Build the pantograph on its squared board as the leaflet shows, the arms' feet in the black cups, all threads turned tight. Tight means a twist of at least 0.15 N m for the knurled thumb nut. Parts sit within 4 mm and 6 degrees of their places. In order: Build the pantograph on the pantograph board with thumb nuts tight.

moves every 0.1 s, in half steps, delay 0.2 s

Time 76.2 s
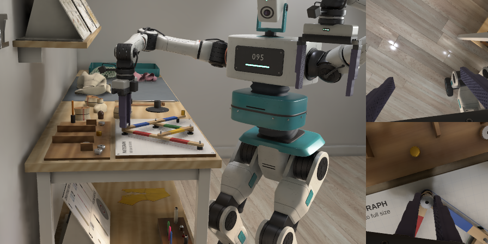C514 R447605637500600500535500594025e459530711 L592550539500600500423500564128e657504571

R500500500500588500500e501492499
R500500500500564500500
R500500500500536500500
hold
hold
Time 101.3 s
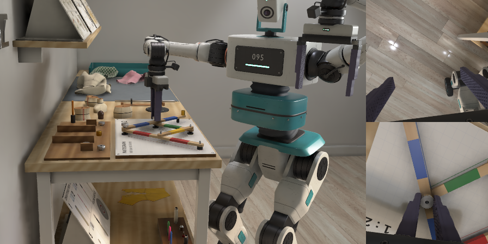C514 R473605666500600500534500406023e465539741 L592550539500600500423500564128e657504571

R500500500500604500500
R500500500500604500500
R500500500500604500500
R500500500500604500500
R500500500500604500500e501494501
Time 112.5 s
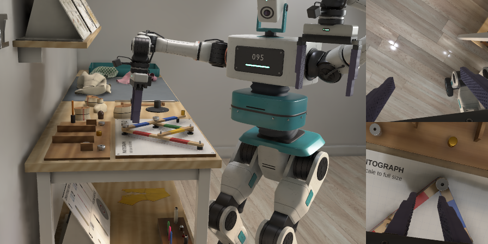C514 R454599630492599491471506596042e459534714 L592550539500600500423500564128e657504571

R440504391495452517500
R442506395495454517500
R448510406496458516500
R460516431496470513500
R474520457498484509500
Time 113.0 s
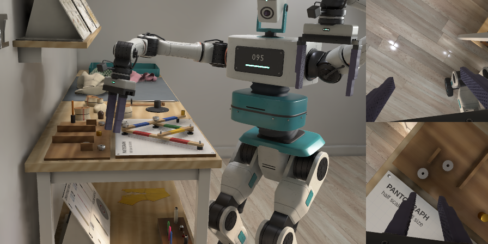C514 R439601601486598484432503573042e461535689 L592550539500600500423500564128e657505571

R485514481
R495506493497498503500
hold
hold
R497510500
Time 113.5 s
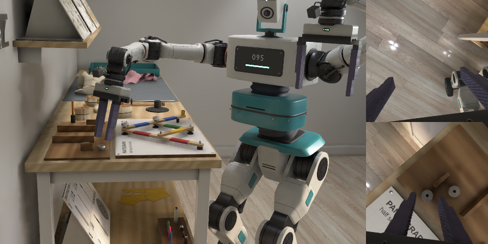C514 R435604593483597480424500565042e464538679 L592550539500600500423500564128e657505571

R494522497
R494528495
R495528493
R495528493
R496524496
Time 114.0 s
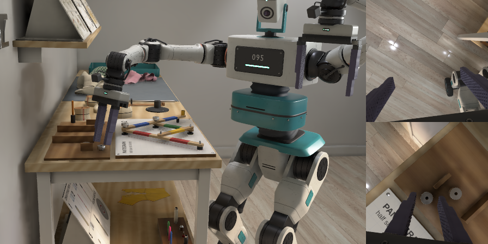C514 R434608592483597480424500565042e464539678 L592550539500600500423500564128e657505571

R497514497
R499504499500500500500
hold
R500500500500500500460
R500500500500500500460
R500500500500500500460
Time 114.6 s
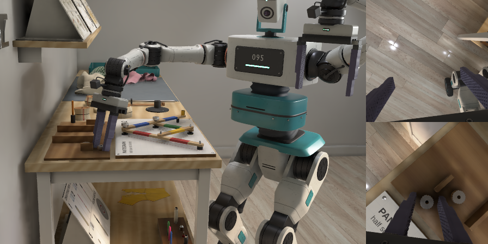C514 R433613591483597480424500565042e465542677 L592550539500600500423500564128e657505571

hold
R500500500500500500470
hold
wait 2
R513486509500490500500
R531474520500476500500
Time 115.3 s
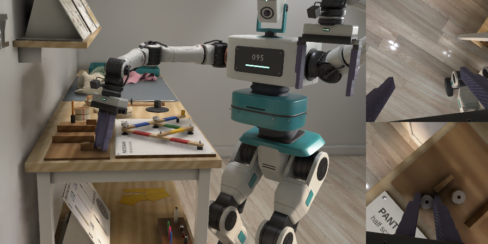C514 R433613591483597480424500565024e465542677 L592550539500600500423500564128e657505571

R555472537500456500500
R579480553501438499500
R591482564501428499500
R593484567503426497500
R595484568503426497500e492494568
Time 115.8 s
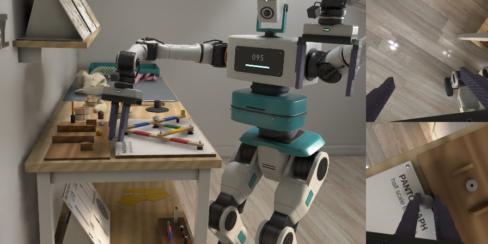C514 R447607601491596475405499532024e460540690 L592550539500600500423500564128e657505571

R595484568503424497500e496492561
R595484568501424499500
R595484568501424499500
R595486571503426497500
R595484571503426497500
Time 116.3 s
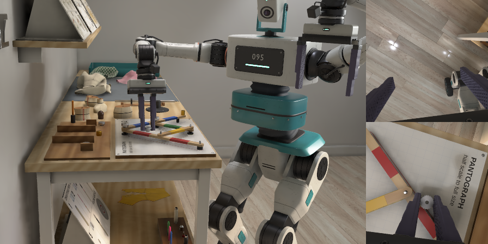C514 R472602619508597475407498463024e458538709 L592550539500600500423500564128e657504571

R595484571503424497500
R592484571501424499500e503490514
R589488571501426499500
R583496566501432499500
R557512544503452497500
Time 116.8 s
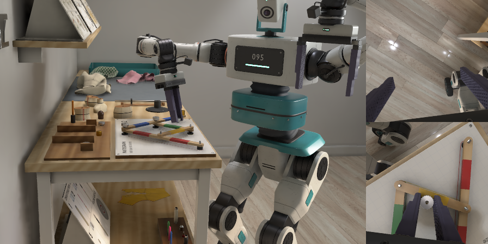C514 R497598639522597487453499412024e459538718 L592550539500600500423500564128e657504571

R531526523504474498500
R513522509
R503508503500498500500
hold
hold
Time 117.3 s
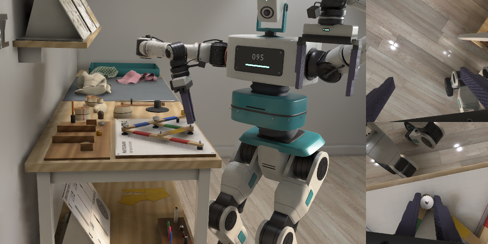C514 R508601647525597496482501402024e458539718 L592550539500600500423500564128e657504571

hold
R500504500
R500508500499500499500
R500510500
R500510500
R500512500
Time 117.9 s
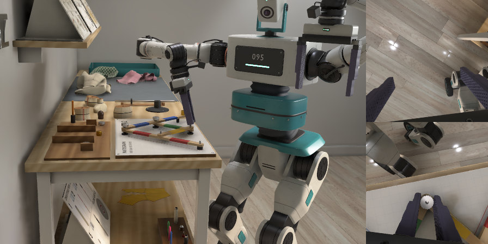C514 R508602647526597495482500402024e458540718 L592550539500600500423500564128e657504571

R500512500
R501506501
R500500500
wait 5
R501500501500500500510
hold
hold
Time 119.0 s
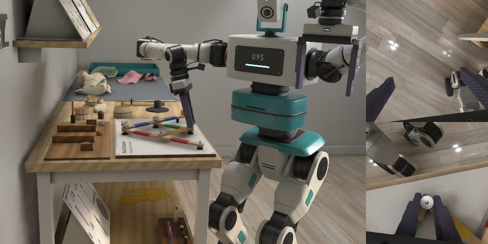C514 R508604647526597495482500402024e458541718 L592550539500600500423500564128e657504571

hold
hold
R499500499499482507500
R497498500495456517500
R497496500491434524500
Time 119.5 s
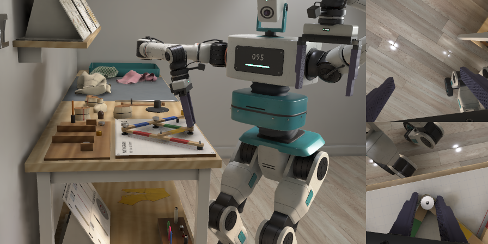C514 R508604647525597495483500401034e458541718 L592550539500600500423500564128e657504571

R497498500493422529500
R497500500497426527500
R497502500499436521466e502482459
R499502501501458514500
R500500500500482506500
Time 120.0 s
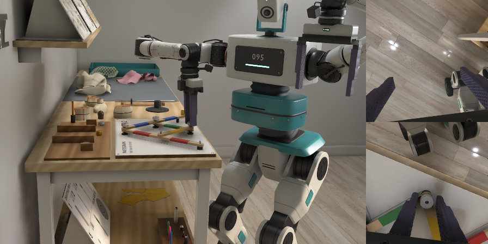C514 R507604647504600499545498411034e458539708 L592550539500600500423500564128e657504571

hold
hold
hold
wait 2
R500500500500544500500
R500500500500586500500
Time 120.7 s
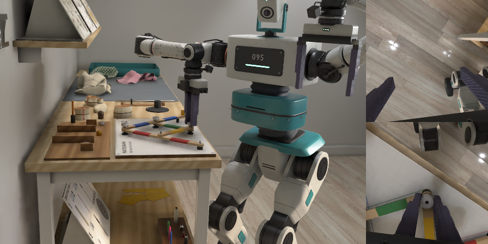C514 R507604647500600500557500418025e458537705 L592550539500600500423500564128e657504571

R500502500500602500500
R500502500500602500500
R500500500500602500500e500494500
R499502501500602500500
R499502501500602500500
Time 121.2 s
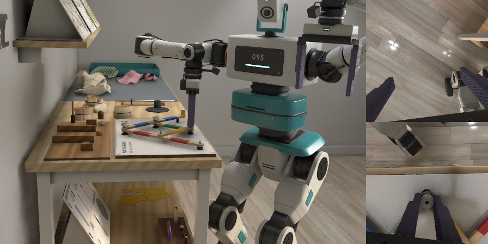C514 R507604647499600500490500400025e458537704 L592550539500600500423500564128e657504571

R500502503500602500500e499496504
R501502501500602500500
R501502501500602500500
R501502501500602500500e499490504
R501502501500602500500
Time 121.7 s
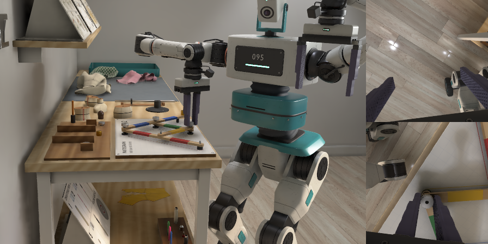C514 R507604647500600500413500451025e458535704 L592550539500600500423500564128e657504571

R501502501500602500500
R501502501500602500500
R501502501500602500500
R503502503500602500500e499492504
R503502503499602499500
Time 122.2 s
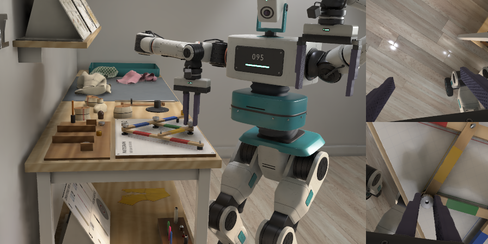C514 R507604647500600500410500544024e459534704 L592550539500600500423500564128e657504571

R503502503500602500500
R501502501501602499500
R500502500501602499500e501494499
R500502500500604500500
R500502500500596500511
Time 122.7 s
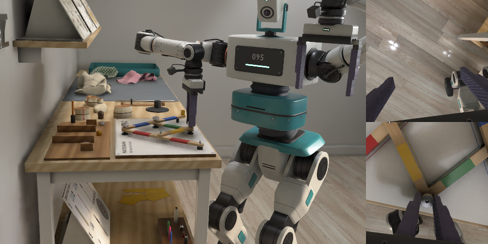C514 R507604647500600500485500599023e459533705 L592550539500600500423500564128e657504571

R500502500500560500500
hold
hold
hold
hold
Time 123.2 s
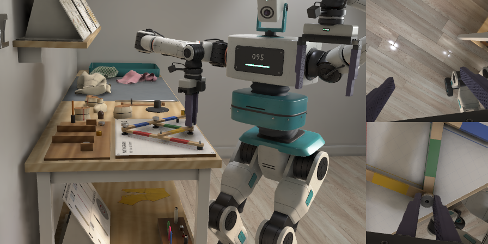C514 R507604647500600500549500587032e459532705 L592550539500600500423500564128e657504571

R500498500500492500500
R500498500500456500500
R500500500500418500500e500500500
R500500500500400500500
R500500500500396500500
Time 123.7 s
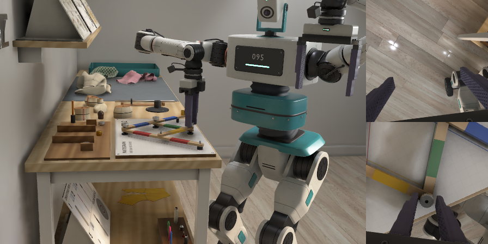C514 R507604647500600500536500593034e459532705 L592550539500600500423500564128e657504571

R500500500500396500500
R500500500500396500500e500502500
R500500500500396500500
R500500500500396500500
R499500499500396500500
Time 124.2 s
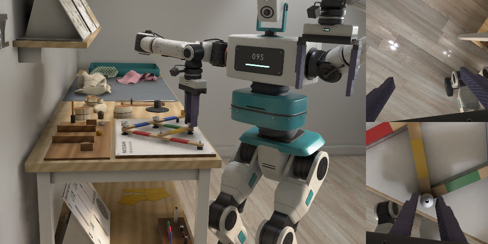C514 R507604647500600500444500583034e459533705 L592550539500600500423500564128e657504571

R500500500500396500500e500500500
R500500500500398500500
R500500500500396500500
R500502500500396500500
R500500500500396500500e500502500
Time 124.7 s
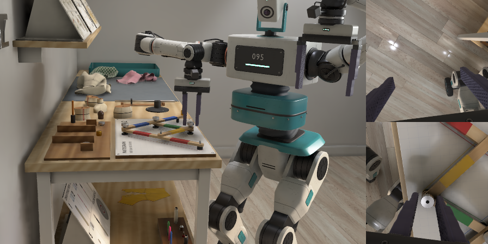C514 R507604647500600500400500499034e459534704 L592550539500600500423500564128e657504571

R500500500501396499500
R500500500501396499500
R500500500500396500500
R500500500500396500500e499500501
R500500500500398500500
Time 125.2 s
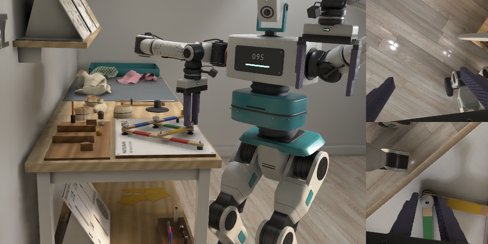C514 R507604647500600501445501416034e458536704 L592550539500600500423500564128e657504571

R500500500500398500500
R500500500500396500500
R500500500500396500500e500502500
R500500500500396500500
R500500500500396500500
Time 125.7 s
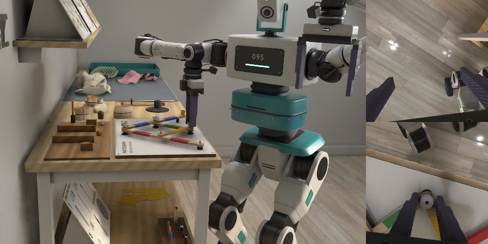C514 R507604647500600500539500408034e458538704 L592550539500600500423500564128e657504571

R500500500500396500500e500502500
R500500500500396500500
R500500500500396500500
R500500500500404500500
R500500500500440500500
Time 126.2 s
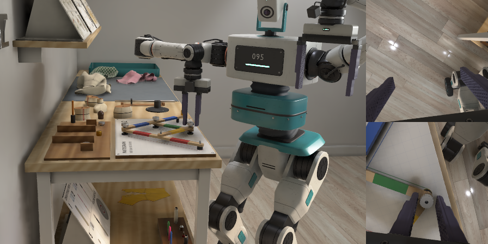C514 R507604647500600500598500481034e458538704 L592550539500600500423500564128e657504571

hold
hold
R500500500499500501466
hold
hold
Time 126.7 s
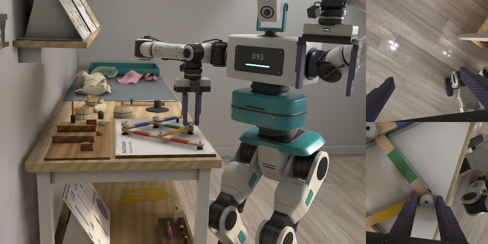C514 R507604647500600500596500527034e458539704 L592550539500600500423500564128e657504571

hold
hold
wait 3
R501500501501544499500e501492499
R501500501501588499500
R501500501500602500500
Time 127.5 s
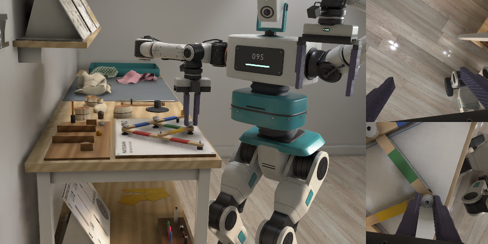C514 R507604647500600499596501527023e458539704 L592550539500600500423500564128e657504571

R501500501500602500500
R501500501501604499500e500492500
R501500501501604499500
R501500501500604500500
R501500501500604500500
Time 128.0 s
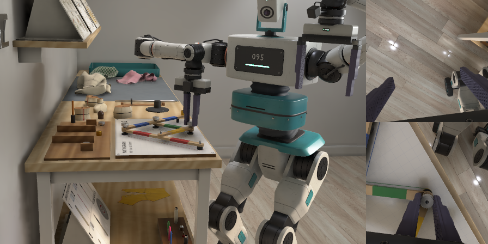C514 R507604647499600500581500441023e458538704 L592550539500600500423500564128e657504571

R501500501500604500500e500494500
R501500501499604499500
R501500501499604499500
R501502501500604500500e500494500
R501502501500604500500
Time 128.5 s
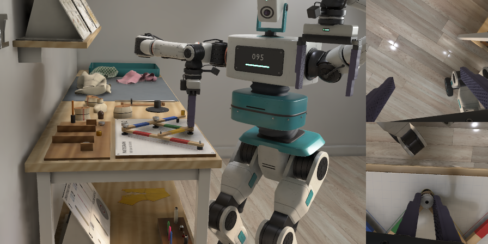C514 R507604647499600500496500400023e458537704 L592550539500600500423500564128e657504571

R501500501499604499500
R501500501499604499500
R501502501500604500500e499492504
R501502501500604500500
R501502501500604500500
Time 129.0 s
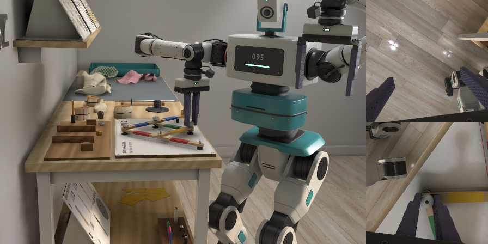C514 R507604647500600500415500448023e458536704 L592550539500600500423500564128e657504571

R501502501500604500500
R501502501500604500500e499494504
R501502501500604500500
R501502501500604500500
R501502501500602500500
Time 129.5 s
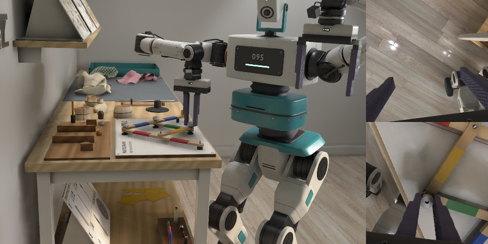C514 R507604647500600500409500542023e459534704 L592550539500600500423500564128e657504571

R501502501500602500500e500492503
R501502501500604500500
R501502501500604500500
R501502501500604500500
R501502501500596500511e501494499
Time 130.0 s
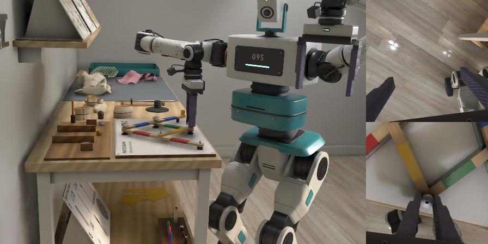C514 R507604647500600500484500599023e459533705 L592550539500600500423500564128e657504571

R501502501500560500500
R501502501500522500500
hold
R499500499500492500500
R499500499500456500500
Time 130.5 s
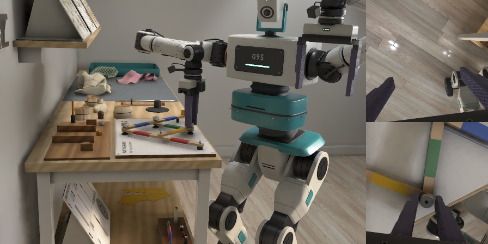C514 R507604647500600500548500588034e459532705 L592550539500600500423500564128e657504571

R499500499500418500500
R500500500500400500500e499502501
R500500500500396500500
R500498500500396500500
R500500500500396500500
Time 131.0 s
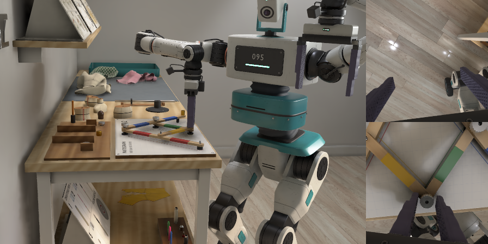C514 R507605647500600500499500600034e459533705 L592550539500600500423500564128e657504571

R500500500500396500500e499500501
R500500500499396499500
R500500500499396499500
R500500500500396500500
R500500500500396500500e501502496
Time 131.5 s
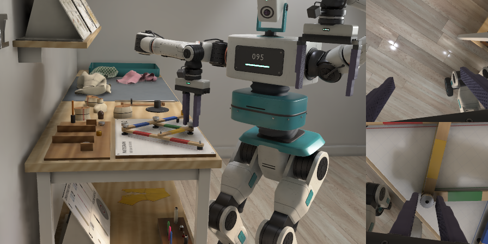C514 R507604647500600500416500554034e459534705 L592550539500600500423500564128e657504571

R500500500500396500500
R500500500500396500500
R500500500500396500500
R500500500500396500500e500500500
R500500500500396500500
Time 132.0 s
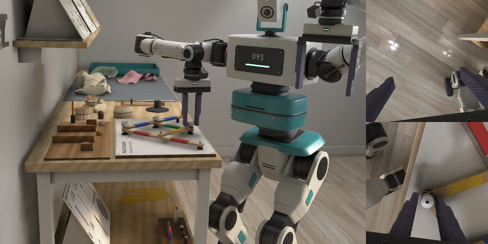C514 R507604647500600500408500460034e458536704 L592550539500600500423500564128e657504571

R500500500500396500500
R500500500500398500500
R499500501500398500500e500498503
R500500500500396500500
R500500500500396500500
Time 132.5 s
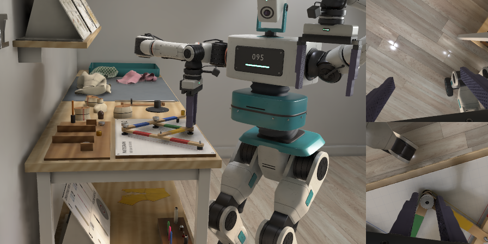C514 R507604647500600500482500402034e458537704 L592550539500600500423500564128e657504571

R500500500500396500500
R500500500500396500500
R500500500500396500500e501498499
R499500499500396500500
R500500500500396500500
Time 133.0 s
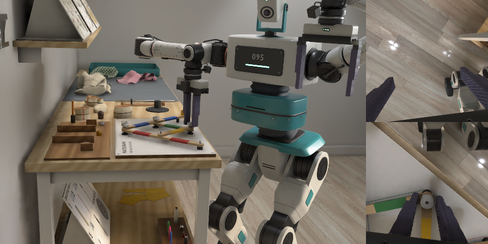C514 R507604647500600500572500430034e458538705 L592550539500600500423500564128e657504571

R500502500501396501500
R500500500499404501500
R500500500500440500500
hold
hold
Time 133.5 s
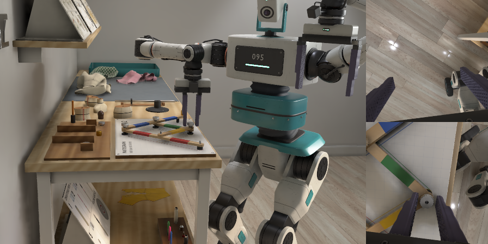C514 R507604647500600500598500519034e458539704 L592550539500600500423500564128e657504571

R500500500500500500466
hold
hold
hold
hold
